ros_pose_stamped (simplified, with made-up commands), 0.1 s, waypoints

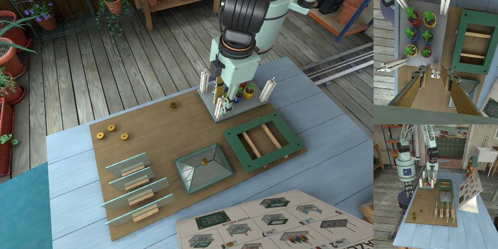R 661 230 116, 0 0 -100, 43 90 0, 39. Base. Camera 1056 413 680, -37 -34 -86, -66 75 -1
pose: {position: {x: 0.6612, y: 0.2296, z: 0.1158}, orientation: {x: 0.222, y: 0.975, z: 0.000, w: 0.001}}
gripper: {position: 0.0395}
base: {forward: 0.0000, left: 0.0000, turn_left: 0.000}

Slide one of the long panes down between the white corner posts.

pose: {position: {x: 0.6621, y: 0.2297, z: 0.1600}, orientation: {x: 0.223, y: 0.975, z: -0.003, w: 0.001}}
